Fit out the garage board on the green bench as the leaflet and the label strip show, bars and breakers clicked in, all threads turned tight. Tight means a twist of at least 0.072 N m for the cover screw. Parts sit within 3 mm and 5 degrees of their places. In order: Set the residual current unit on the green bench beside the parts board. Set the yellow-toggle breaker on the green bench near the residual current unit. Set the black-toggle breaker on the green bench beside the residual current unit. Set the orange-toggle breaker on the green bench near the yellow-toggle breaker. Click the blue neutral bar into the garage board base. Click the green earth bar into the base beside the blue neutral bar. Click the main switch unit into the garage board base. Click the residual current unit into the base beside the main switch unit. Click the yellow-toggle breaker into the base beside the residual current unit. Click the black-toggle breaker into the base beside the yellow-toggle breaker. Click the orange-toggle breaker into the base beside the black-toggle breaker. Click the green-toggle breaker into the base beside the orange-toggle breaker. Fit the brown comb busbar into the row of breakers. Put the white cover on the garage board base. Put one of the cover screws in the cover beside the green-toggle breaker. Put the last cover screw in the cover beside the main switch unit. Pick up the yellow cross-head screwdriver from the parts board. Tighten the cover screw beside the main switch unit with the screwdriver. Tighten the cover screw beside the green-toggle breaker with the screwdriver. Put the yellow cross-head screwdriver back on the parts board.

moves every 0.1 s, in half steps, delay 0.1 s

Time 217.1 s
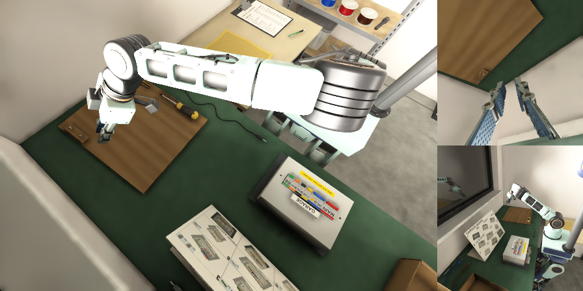C565 R424630320447584490530508405022e544561300

R397534559494512513500e424554549
R401548561490512515500e430556555
R409556559490510515500e438556558
R416564556489508517500e442560558
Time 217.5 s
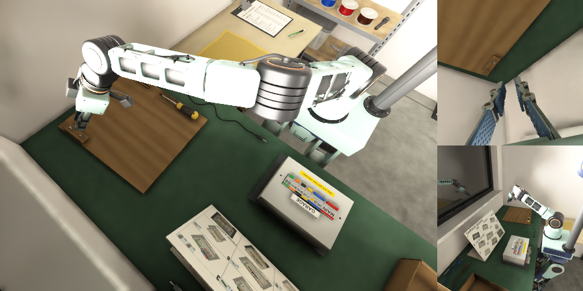C565 R403639333439579490522505402022e528573313

R425570548490508515500
R448574534491506511500
R467572519493504507500
R483572508497502505500
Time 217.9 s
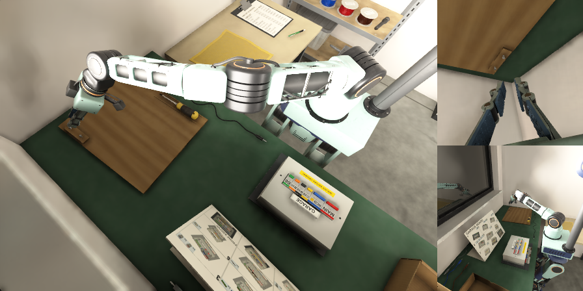C565 R391652341433573488517500402022e521583322

R493574500
R498566499e494536501
R501550498e497530498
R501528498
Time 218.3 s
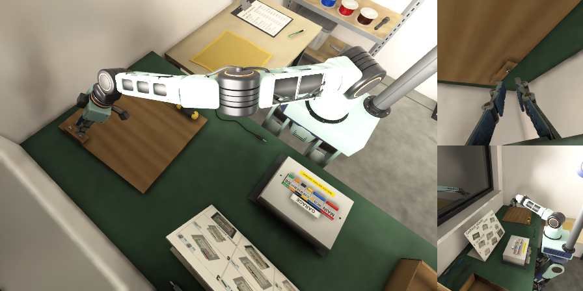C565 R390668342432572488517500401022e518593324

hold
hold
hold
R487514499
R473528497
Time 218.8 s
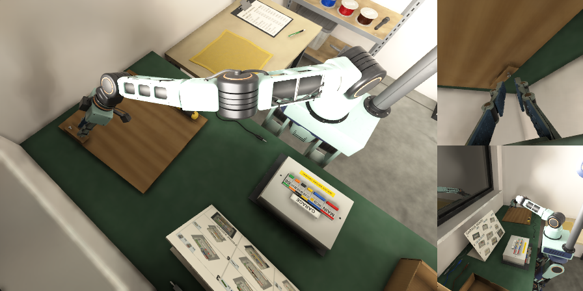C565 R389669341432572488517500401022e517595325

R471532498
R477524495499500502500
R483516497
R487514499
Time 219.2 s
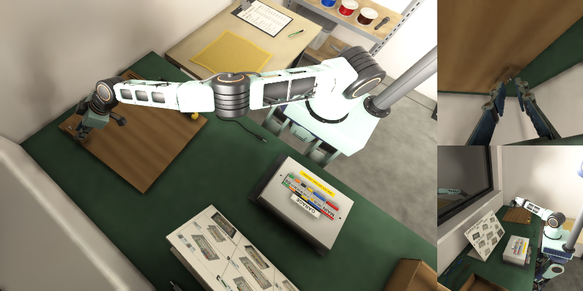C565 R384675340432572488517500401022e515603332

R490508501
hold
hold
R500498500502500501478
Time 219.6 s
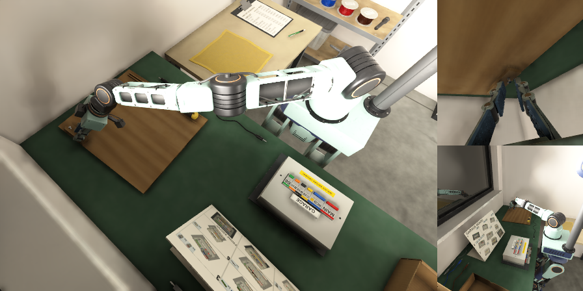C565 R382677341432572488517500401022e514605334

hold
R501500498500500500500
hold
R500500500
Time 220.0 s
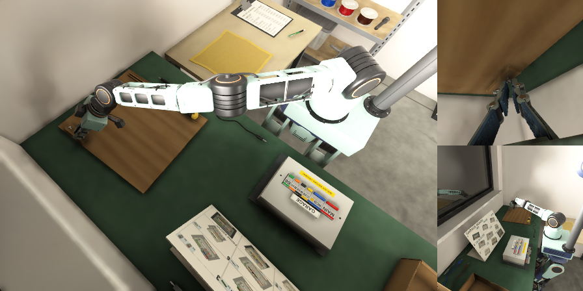C565 R382676340431572489517500401008e514605333

hold
hold
hold
R500484500
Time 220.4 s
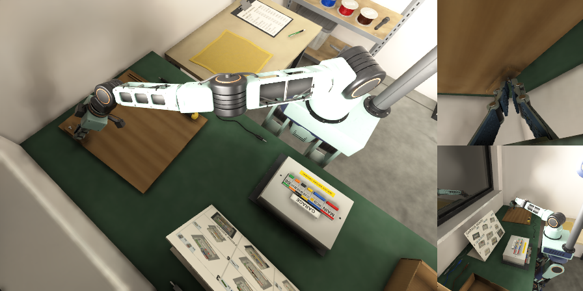C565 R382676340431572489517500401008e514605333

R500464500
R501440498
R500424500
R501414498e506456490
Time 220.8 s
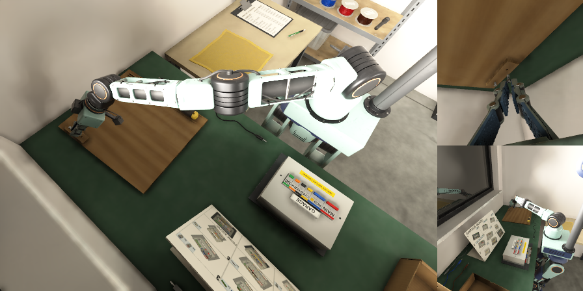C565 R382667341431572488517500401008e515598332

R505410496498502499500e508454486
R521418489492512495500e516448470
R540430480483522489500e527442453
R561456467476532485500e537446433
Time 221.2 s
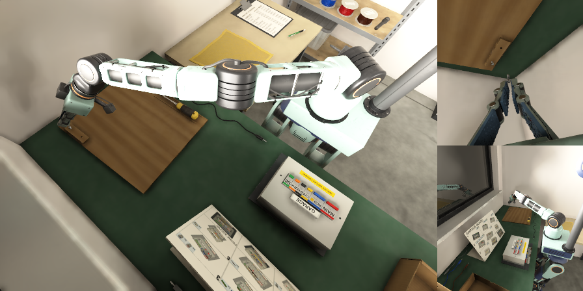C565 R384651340432572489513497401008e517590328

R573480458471540482500
R581490454469546481500
R588490454471546482500
R599492451471544482500e562458428
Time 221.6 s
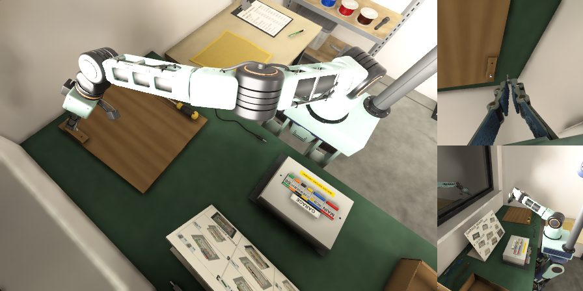C565 R399644332438578491484477404008e526578313

R610494448469540481500e571456431
R617496448471534482500e576450439
R621496450475530484500e582446448
R621500453476526485500e584448456
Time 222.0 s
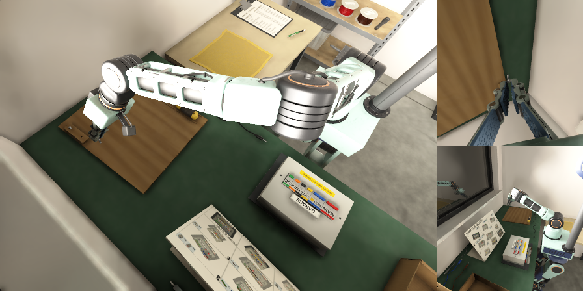C565 R425642320445583490452460422008e546564296

R622502456478522486500e586452464
R623502459481522486500e589452471
R626502461483522485500e592454477
R625500465485520486500e591458483
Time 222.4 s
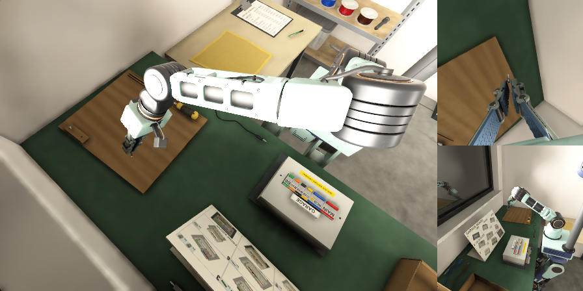C565 R451641311451586486436453439008e566553289

R623502469485518486500e592462489
R613502474488516485500e583468495
R598504479490514486500e571474500
R571504485494510491500
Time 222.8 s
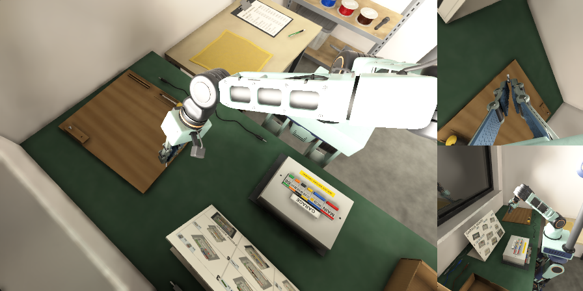C565 R477641304456588483425454453008e585545288

R546502491496506495500
R529502495498504496500
R529502495499504494500
R550502491497506493500
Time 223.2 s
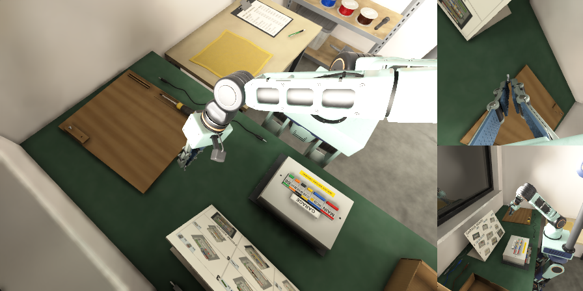C565 R486642303458589482421455458008e590543289

R576502488498510492500e567494499
R600502487502516489500e595508491
R618504484510518485500e618524484
R629504486518520483500e631546478
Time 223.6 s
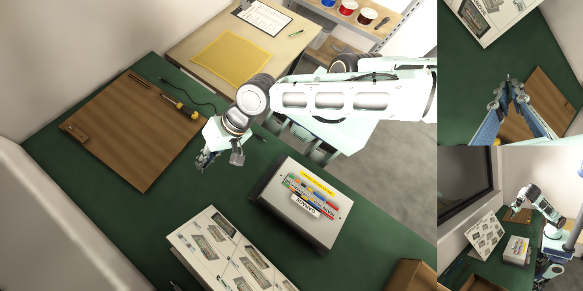C565 R504642300463592485415460466008e611544288

R628506491525522483500e635570476
R626508494534524483500e628592476
R621508495543524484500e609604481
R610508498550524484500e583604481
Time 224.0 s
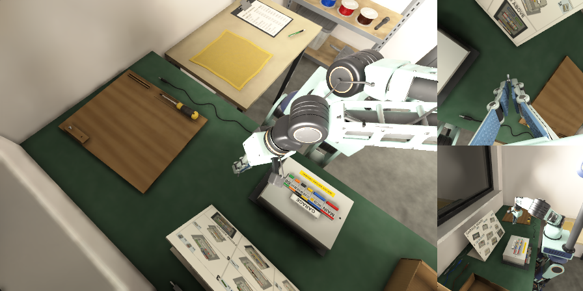C565 R532643298473596510406476474008e639562283

R595510503553522486500e553596483
R585512504555520487500e534586483
R583512502554518489500e521580485
R573522501547516489500e511570486
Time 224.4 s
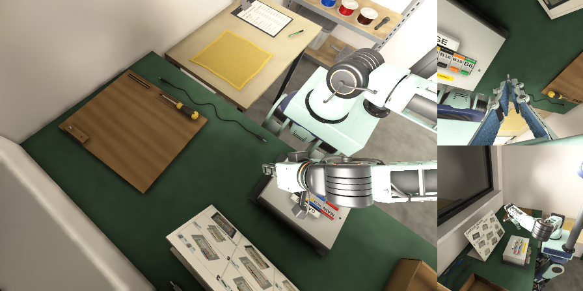C565 R552645298485586549402492483008e649582281

R558534501538512493500e507568488
R538542500524508496500e499552490
R516544501511504497500
R503530502
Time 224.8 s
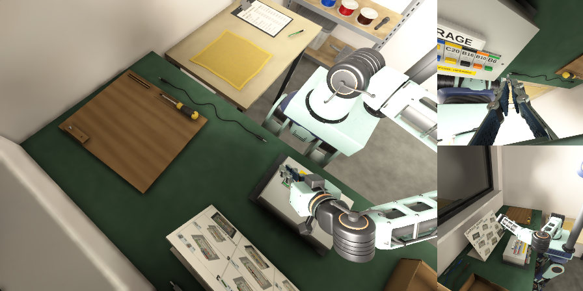C565 R563653298492572569401499490008e651593279

hold
hold
hold
R503508499
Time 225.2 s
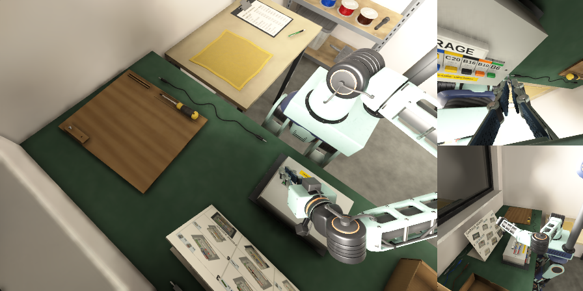C565 R563655298493572569401500490008e650593279

R504514500
R502514501
R500510500
R500508500
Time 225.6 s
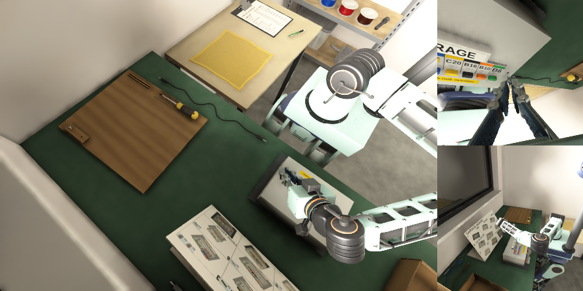C565 R564657298493572569401500490008e651594279

R500508500
R500512500
R500512500
R500508500
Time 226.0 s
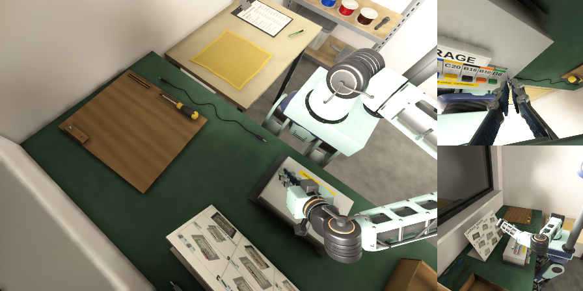C565 R564659298493572569401500490008e651595279

hold
hold
hold
R500500500500500500510
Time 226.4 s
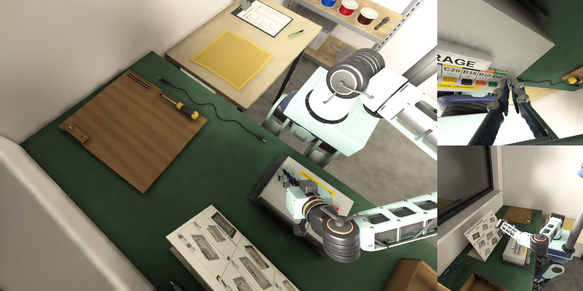C565 R564661298493572569401500490008e651596279

R500500500500500500507
hold
hold
hold
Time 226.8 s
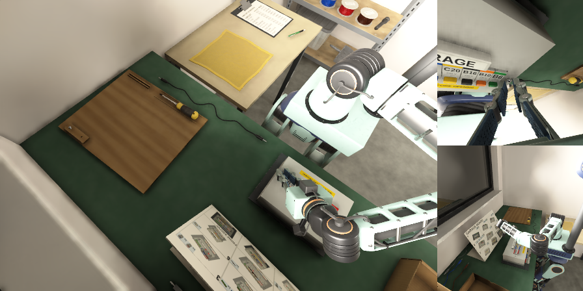C565 R564661298493572569401500490015e651596279

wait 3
R499474502
R496450500497498498500
R478442498487490494500e497450505
R457444494478480491500e491436506
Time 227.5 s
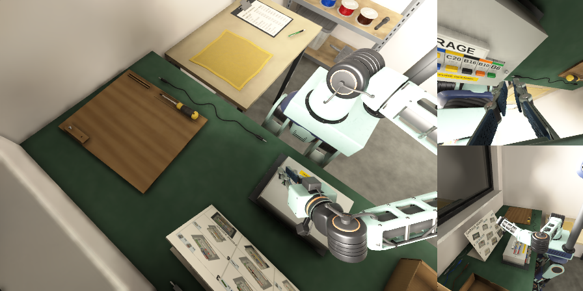C565 R563654298493574567401501488015e651592279

R437462491469468490500
R426480489463462491500
R424488490464458494500
R422490489464456497500
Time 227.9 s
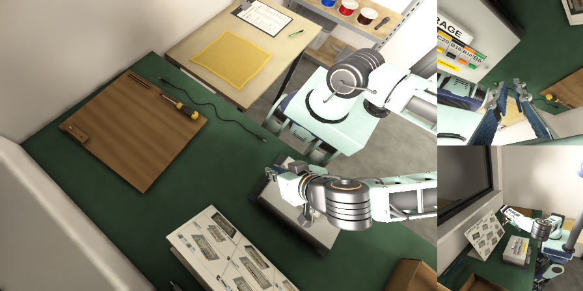C565 R547646296484590541408502461015e644571282

R418490489464454501500
R408488489464454506507
R395486491466454509500e415400534
R380486491467456512500e392400541
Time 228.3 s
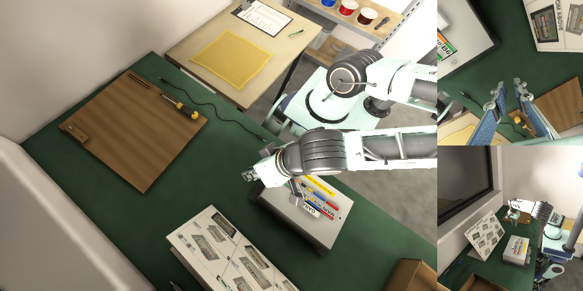C565 R527643294473596509426486434022e629549288

R373486492469462516500
R371484495475466517500
R368482500483470520500
R368486505491474518500e383478529
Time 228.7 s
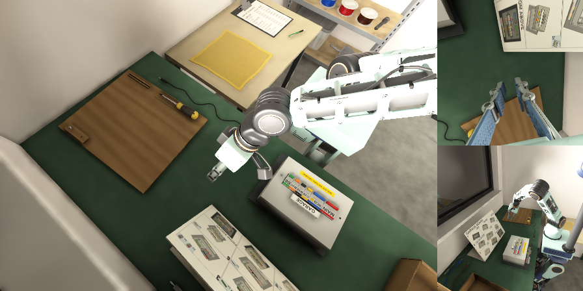C565 R500640294464592484448466422022e601533298

R370488508499476516500e395506505
R370490511504480517500e404524492
R372494517509482515500e409534488
R373496522512482515500e409540491
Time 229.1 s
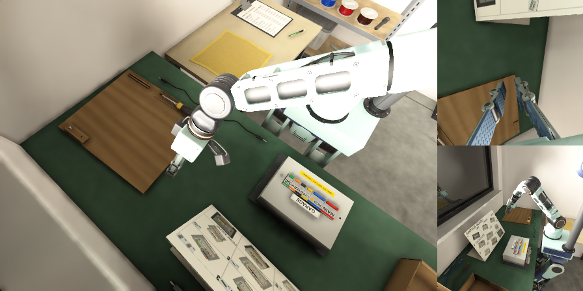C565 R472638297457588481464464414022e580538298

R384498524510484514500e416540495
R401500523510488511500
R427502518506492509500
R453504511504494505500
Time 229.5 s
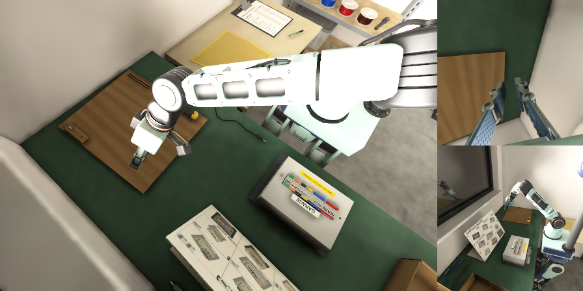C565 R451638302453587483475469408022e564545297

R468502506502496504500
R472502506504496505500
R454502516506496506500
R431504528507494507500
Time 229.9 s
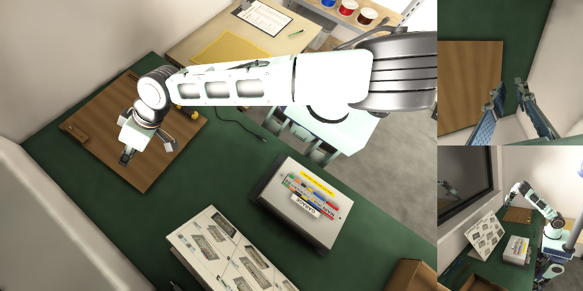C565 R443638304450586485479471407022e558549298

R406508541513490510500e434548515
R390510552515488514500e423558521
R386512561517490515500
R388514569518490516500
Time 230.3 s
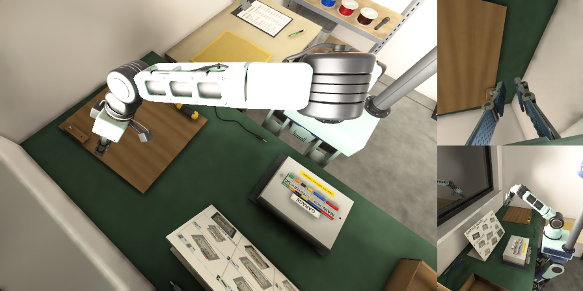C565 R420640315445583490488480403022e542560303

R393518573518490521500
R397518577517490525500e440552547
R401522582514492530500e447546552
R407524586513492536500e450536561
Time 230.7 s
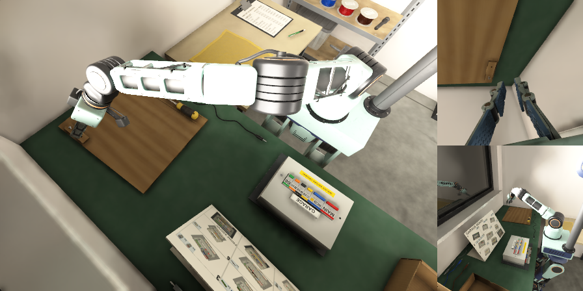C565 R398644331433574495497491400022e528572314

R415526584512492538500e455532569
R425532578510492537500e457540570
R444548559506496528500
R467564538506498518500
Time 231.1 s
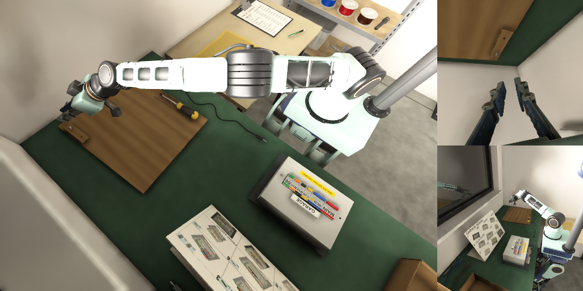C565 R383652348418556496503498400022e519581328

R483572515
R495576504
R498566499
R500554500
